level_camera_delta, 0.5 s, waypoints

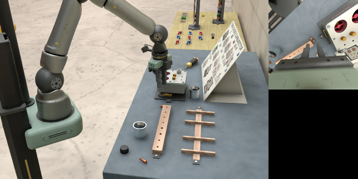R 97 631 1243, 6 100 -2, 65 -2 76, 25. Base. Camera 746, -2 47 88, 100 4 0

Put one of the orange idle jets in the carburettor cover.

R493567488495461496500 B500500500
